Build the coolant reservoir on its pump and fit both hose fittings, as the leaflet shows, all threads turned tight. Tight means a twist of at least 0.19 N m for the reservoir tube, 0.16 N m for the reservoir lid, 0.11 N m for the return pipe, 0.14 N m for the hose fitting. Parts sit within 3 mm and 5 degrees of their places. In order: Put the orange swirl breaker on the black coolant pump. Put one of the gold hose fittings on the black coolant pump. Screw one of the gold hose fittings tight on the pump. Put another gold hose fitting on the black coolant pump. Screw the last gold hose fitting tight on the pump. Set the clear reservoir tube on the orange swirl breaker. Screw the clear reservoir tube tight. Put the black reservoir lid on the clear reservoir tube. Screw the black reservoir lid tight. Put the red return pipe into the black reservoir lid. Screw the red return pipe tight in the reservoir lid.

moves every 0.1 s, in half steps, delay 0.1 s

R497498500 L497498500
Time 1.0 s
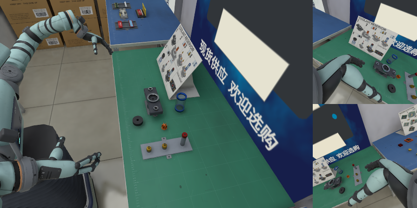C547 R454607310511548587590533471081t513490603i518589604m503590605e410628226 L438626452548558434446460426081t513510603i518411604m503411605e339623483

R496492499 L496492499
R494480497e503488500 L496480499e494478497
R494468497501500499500e499474499 L496466499501500499500e492458494
R493456498e494458497 L493454498e490450493
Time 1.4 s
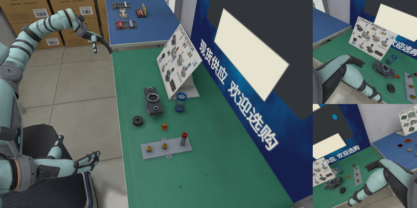C547 R453604310510548587590533471081t513490603i518589604m503590605e411627226 L438623452548558434446460426081t513510603i518411604m503411605e339621482

R493450498e496450499 L492448497e496452493
R496452499e497452500 L496450499e501456496
R500460500e496458499 L500460500e500464494
R500468500e494464497 L501470501e499470496
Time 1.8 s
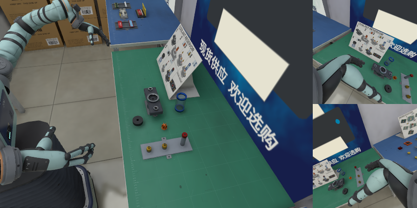C547 R452594310511547587590532471081t513490603i518589604m503590605e410617226 L437613451548558434446461426081t513510603i518411604m503411605e337610481

R499462499e493460496 L500464500e499464496
R496456499e490452496 L497456500e497456494
R496460499e490454496 L496458499e497460494
R499462499e490454496 L497462500e499462496
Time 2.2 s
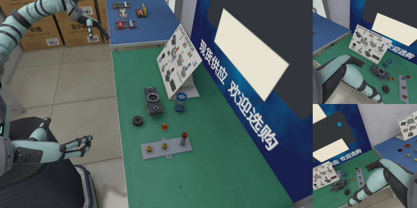C547 R452586310511547587590533471081t513490603i518589604m503590605e408608225 L437605451548558434446461426081t513510603i518411604m503411605e336601479

R500458500e492450497 L500458500e499458493
R500456500e492448497 L500456500e499456493
R500456500e492448497 L500456500e497456494
R500456500e493448498 L499458501e497454494
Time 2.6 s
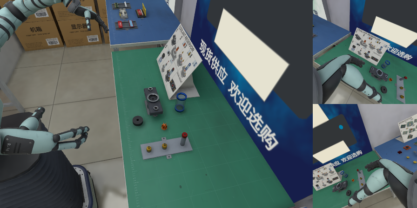C547 R453577310511548587590533471081t513490603i518589604m503590605e406597225 L438596451548558434446461426081t513510603i518411604m503411605e336592478

R500456500e496448499 L499456501e499454493
R500458500e496452499 L500460500e500456494
R500468500e494458497 L500468500e497460494
R500482500 L500482500e497474497
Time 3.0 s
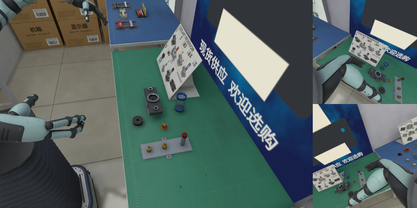C547 R453568310511547587590533471081t513490603i518589604m503590605e405586224 L438587452548558434446461426081t513510603i518411604m503411605e336582477

R500492500499500501500 Le499488499
L499498501499500501500
hold
hold
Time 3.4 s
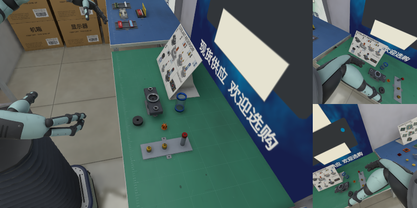C547 R454567310510548587590533471081t513490603i518589604m503590605e404583224 L438586452548558434446460426081t513510603i518411604m503411605e335578476

hold
B501499499
B507496495
B518490489
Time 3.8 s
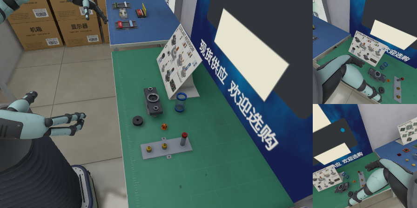C547 R454567310511548587590533471081t513490603i518589604m503590605e404583224 L439586452548558434446460426081t513510603i518411604m503411605e336578476

B530482482
L518502496 B539476476
B546472471
B550470469
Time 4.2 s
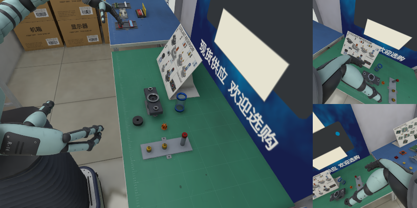C547 R467567301516548586588533465081t513490603i518589604m503590605e412582219 L461586443543558431441460430081t513510603i518411604m503411605e357578474

B551470468
B548471470
B542474474
B534479478
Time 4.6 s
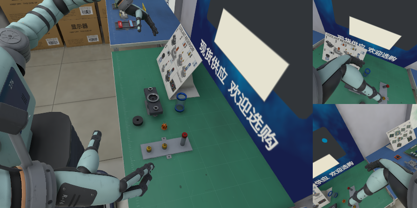C547 R490567285524548584584533457081t513490603i518589604m503590605e425583209 L497587427537558427435460435081t513510603i518411604m503411605e394578469

B524486485
R487494504 B512493493
hold
hold
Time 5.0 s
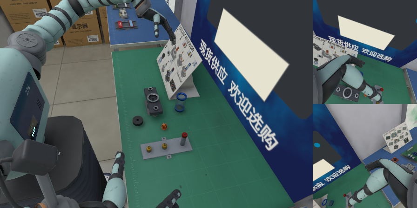C547 R498568278527548584582534454081t513490603i518589604m503590605e431583203 L510586419534558426433460438081t513510603i518411604m503411605e412577464

hold
hold
hold
hold
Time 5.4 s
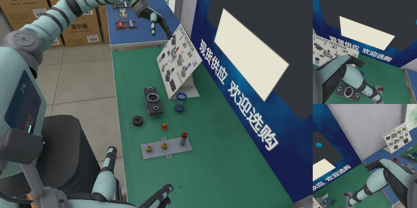C547 R495567279527548583583533454081t513490603i518589604m503590605e431583203 L508586421534558426433460438081t513510603i518411604m503411605e412578464

hold
hold
hold
hold
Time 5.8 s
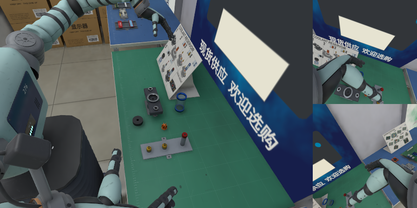C547 R497567278527548583583533454081t513490603i518589604m503590605e431583203 L509586420534558426433460438081t513510603i518411604m503411605e412578464

Lm500502500
Li498500500m500517498
Li496500500m500540486
Li496500500m501548466
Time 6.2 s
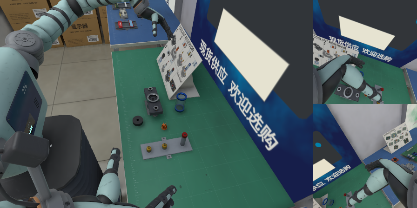C547 R496567279527548583583533454081t513490603i518589604m503590605e431583203 L509586420534558426433460438081t513510603i517411604m503420605e412578464

Li497500500m502535461
Lm502515471
hold
Lm500501495
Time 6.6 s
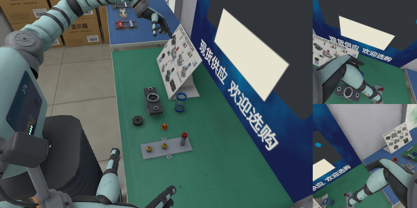C547 R496567279527548583583533454081t513490603i518589604m503590605e431583203 L508586420534558426433460438061t513510603i513411604m505463565e412578464

Lm500500498
L499500499501502499500
L499510493507510499500
L497526483516522496500
L498544475524534493500
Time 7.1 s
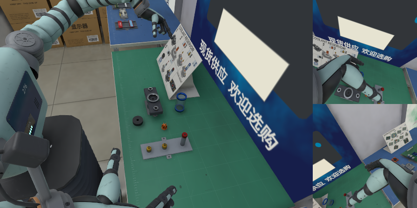C547 R496567279527548583583533454081t513490603i518589604m503590605e431583203 L509587420532560426431462439061t513511603i513411604m505463562e413578464

L496560467533546491500
L493574459540558486500e523552495
L489584455544566482500e527566490
L485590453547574477500e524572488
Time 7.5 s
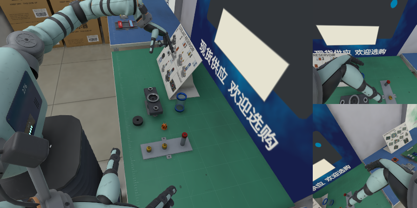C547 R496567279527548583583533454081t513490603i518589604m503590605e431583203 L508601413513575435411480459061t513511603i513411604m505463562e417586464

L482594453548578472500e517578486
L479592453549580467500e513582482
L479588456546580464500e505586479
L478580460543576461500e497586477
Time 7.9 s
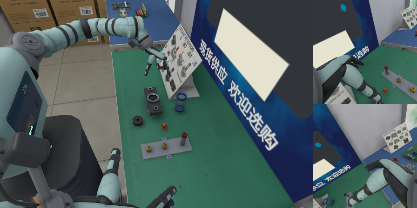C547 R496567279527548583583533454081t513490603i518589604m503590605e431583203 L504623403501593464401506514061t513511603i513411604m505463562e420603461

L479570464540570458500e490582476
L483560469536562459500e486576474
L485548473532552461500e485566473
L486538477527544465500e483556477
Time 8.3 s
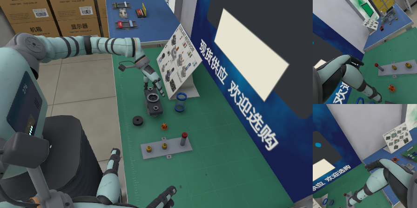C547 R496567279527548583583533454081t513490603i518589604m503590605e431583203 L501639396518598490427520565061t513511603i513411604m505463562e418621455

L489528483523534472500e486544480
L493520490516524479500e487532484
L494510494510514487500e492518489
L497502497504506493500e497508494
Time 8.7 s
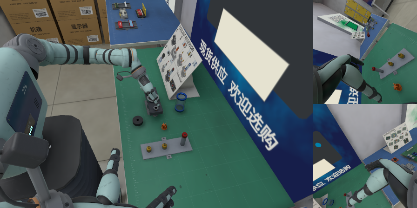C547 R496567278527548583583533454081t513490603i518589604m503590605e431583203 L500647392538592499452521585061t513511603i513411604m505463562e415631451

L497498500
hold
hold
hold
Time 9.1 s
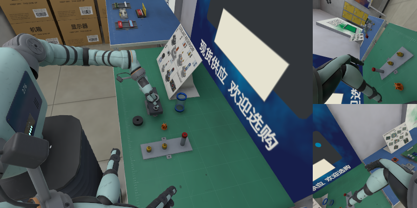C547 R496567279527548583583533454081t513490603i518589604m503590605e431583203 L500647392541591500455520587061t513511603i513411604m505463562e414632450

hold
hold
L496494501
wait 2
L511522497503490503500t500499500i500501500
L524548496504480504500t500494501i500506501
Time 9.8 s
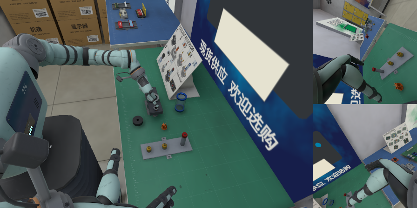C547 R496567279527548583583533454081t513490603i518589604m503590605e431583203 L499647392541591500455520587061t513511603i513411604m505463562e414632451

L531564495504476501500t500488501i500511501
L534572495504474501500t500485501i500515501
L533572493507472502500t500487500i500514500e509548446
L530568493513472502500t500488500i500511500e514546442
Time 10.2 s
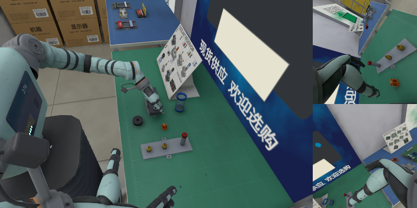C547 R496567278527548583583533454081t513490603i518589604m503590605e431583203 L506660391537592509440516579045t513500605i513422605m505463562e416639443

L524562493516474502500t500490500i500510500
L520552495516478502500t500497500i500502500
L511540497511484500500t500493500i500507500
L501530499506488497500t500501500i500499500
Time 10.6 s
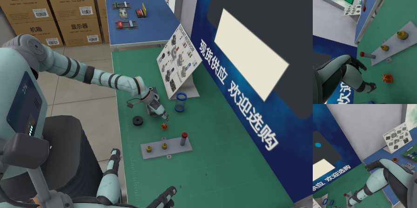C547 R496567278527548583583533454081t513490603i518589604m503590605e431583203 L512675391532592524426508567027t513488605i513435605m505463562e419647432

L497518500501492499500t500501500
L497508503t500502500
hold
hold
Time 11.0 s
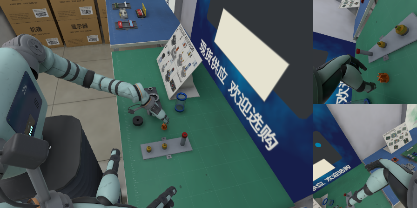C547 R496567278527548583583533454081t513490603i518589604m503590605e431583203 L512679390531591528423507563027t513488605i513434605m505463562e419650429

hold
L503518506499502499500
L510538510
L507544510500504500500
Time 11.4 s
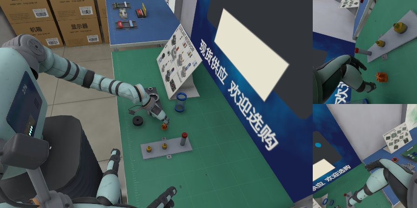C547 R496567278527548583583533454081t513490603i518589604m503590605e431583203 L513683391531591528423507563027t513488605i513434605m505463562e418650429

L504540507
L501528504
L499518501501502499500
L497510500
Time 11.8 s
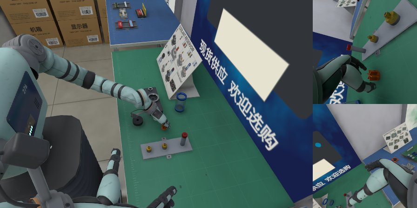C547 R496567278527548583583533454081t513490603i518589604m503590605e431583203 L515691392532591527424507565027t513488605i513434605m505463562e418651428

L497504500
L499502501
hold
hold
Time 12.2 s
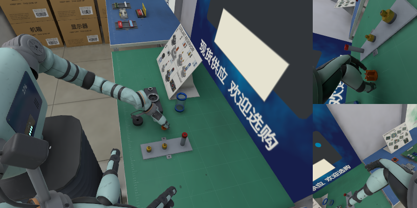C547 R496567278527548583583533454081t513490603i518589604m503590605e431583203 L515693392532590528425507565027t513488605i513434605m505463562e418651428

hold
Lt500494500i500505500
Lt500488500i500511500
Lt500487500i500512500
Lt500496500i500505500
Lt500496499i500505499m500500499
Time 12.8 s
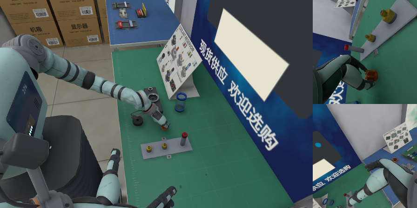C547 R496567278527548583583533454081t513490603i518589604m503590605e431583203 L515693392532590528425507565014t513479605i513442606m505463562e418651428

Lt501491497i501509497m500500497
Lt501488497i501511497
Lm500500497
Lt501488497i502511497m500500497
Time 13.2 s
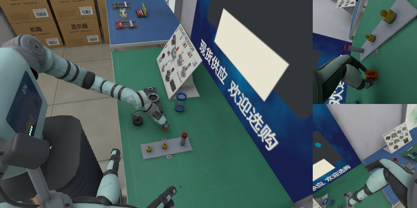C547 R496567278527548583583533454081t513490603i518589604m503590605e431583203 L515693392532590528425507565012t513478604i513444605m505463560e418651428

hold
Lm500500497
hold
hold
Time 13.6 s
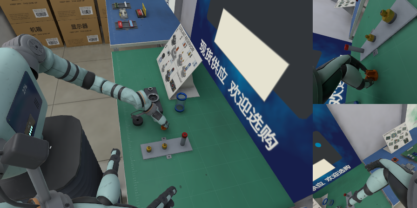C547 R496567278527548583583533454081t513490603i518589604m503590605e431583203 L515693392532590528425507565012t513478604i514444605m505463556e418651428

L499480501499502499500m500500498
L497460503
L494446508500504500500
L491436514500506503500m500499498
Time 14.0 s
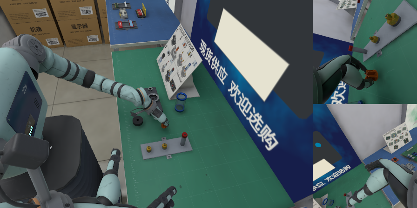C547 R496567278527548583583533454081t513490603i518589604m503590605e431583203 L515687392533590527425508566012t513477604i514444605m505463554e418650429

L487426527499506501500
L482420539500506500500
L475422558500508500500
L468428573500508500500
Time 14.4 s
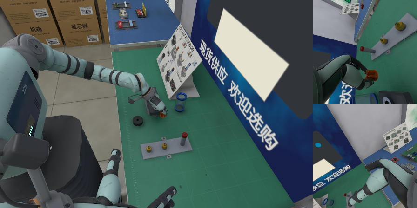C547 R496567278527548583583533454081t513490603i518589604m503590605e431583203 L512671399534591525429507570012t513477604i514444605m505462553e418644438

L465442584499508501500
L462460590499508501500e451456556
L463482586500506500500
L466504577500506500500
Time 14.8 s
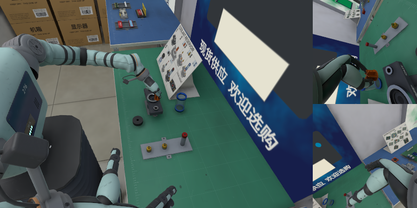C547 R496567279527548583583533454081t513490603i518589604m503590605e431583203 L504661417536591523433508574012t513477604i514444605m505462552e409633452

L475524560
L484536541500504500500
L490536521
L496530507500502500500
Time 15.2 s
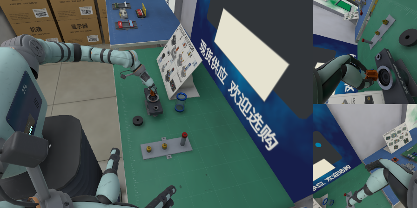C547 R496567279527548583583533454081t513490603i518589604m503590605e431583203 L500667429536591521436508576012t513477604i514444605m505462552e400630456

L497518500
L497508500
hold
hold
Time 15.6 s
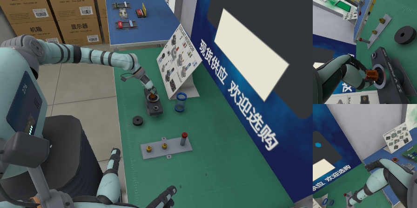C547 R496567279527548583583533454081t513490603i518589604m503590605e431583203 L499671429536591521436508577012t513477604i514444605m505462552e399632455

hold
L500498500
L500502500
L500504500
L500506500
L500506500
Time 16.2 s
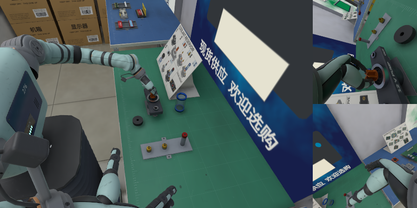C547 R496567279527548583583533454081t513490603i518589604m503590605e431583203 L500672429536591521436508577012t513477604i514444605m505462552e400633455

L499506499
L497506500
L497506500
L499506501
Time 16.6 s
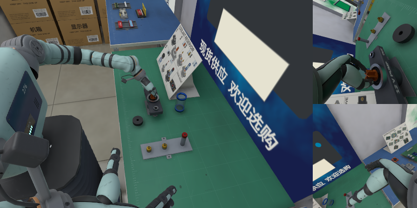C547 R496567279527548583583533454081t513490603i518589604m503590605e431583203 L500674429536591521436508577012t513477604i514444605m505462552e400634454

L499506501
L497506500
L499506499
L499504499
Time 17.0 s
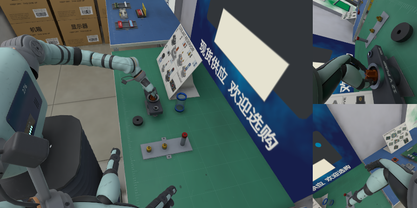C547 R496567279527548583583533454081t513490603i518589604m503590605e431583203 L500676429536591521436508577012t513477604i514444605m505462552e400634454

L497502500t502489497i500511497
hold
hold
L499498501
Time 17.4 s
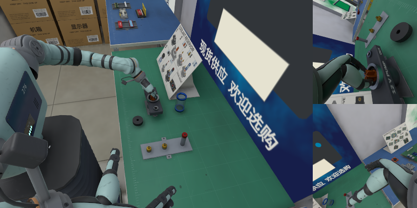C547 R496567278527548583583533454081t513490603i518589604m503590605e431583203 L500677429537591521436508577012t512477604i512444605m505462552e400635454

hold
hold
hold
Lt502493499i501507499
Lt500499500i500501500
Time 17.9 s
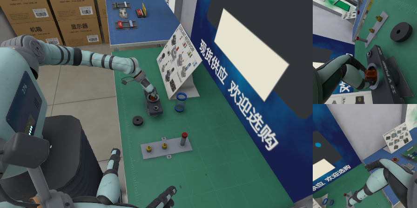C547 R496567279527548583583533454081t513490603i518589604m503590605e431583203 L500676429536591521436508577012t513477604i512444605m505462552e400635454

Lt500501500i500499500
Lt500502500i500499500
Lt500502500i500498500
Lt500503500i500498500
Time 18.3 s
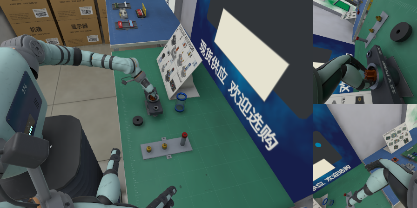C547 R496567279527548583583533454081t513490603i518589604m503590605e431583203 L500677429536591521436508577015t512479604i512442605m505462552e400635454

Lt500505500i500496500m500501503
Lm500500505
L499496499m500500505
Lt501503500i501498500m500500505
Lt501506500i501496500m500500504
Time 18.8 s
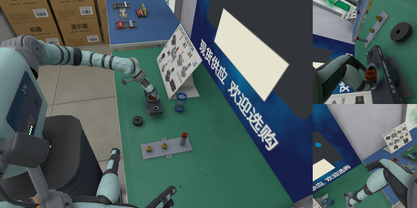C547 R496567279527548583583533454081t513490603i518589604m503590605e431583203 L500677429536591521436508577020t512483604i512438605m505463557e400635454

L499496501m500501504
L499492501t501506501i500498500
L499484501t500506501
L497474500t500502500m500500501
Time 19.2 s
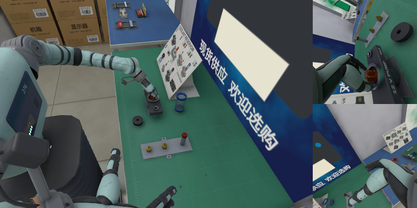C547 R496567278527548583583533454081t513490603i518589604m503590605e431583203 L500676429536591521436507577025t513487604i513434605m505464561e400634454

L497462500t500499500
L497454500t500498500
L497456500
L499466501
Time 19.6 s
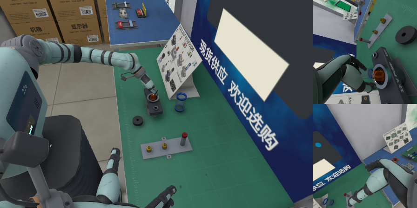C547 R496567279527548583583533454081t513490603i518589604m503590605e431583203 L500669429537591521436508577027t513488605i513434605m505464562e400631456

L500480500
hold
L497498500
hold
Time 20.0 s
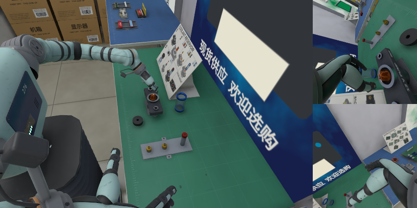C547 R496567279527548583583533454081t513490603i518589604m503590605e431583203 L500664429536591521436508577026t513488605i513434605m505464562e401629457

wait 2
Lt499501500i500497500m500500502
Lt499507501i502490501m499498515
Lt500516500i504482500m498484533
Lt500520498i506483499m499456539
Lt500517498i505486498m501453529
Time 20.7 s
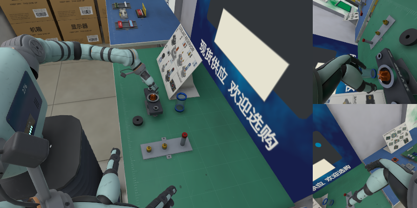C547 R496567279527548583583533454081t513490603i518589604m503590605e431583203 L500664429536591521436508577038t512494605i514425606m505462578e401629457

Lt500510498i504493499m502466512
Li502496499m502481500
hold
hold
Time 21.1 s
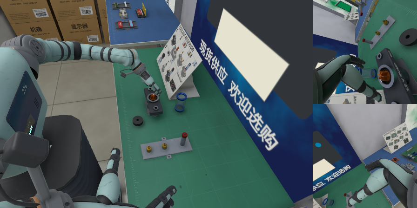C547 R496567279527548583583533454081t513490603i518589604m503590605e431583203 L500664429536591521436508577081t513510603i520411604m505417607e401629457

Lm500498500
hold
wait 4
L498500475496498501500t500491501i500504500m500504500
L495502446491496506500t500486501i500509500m500509500
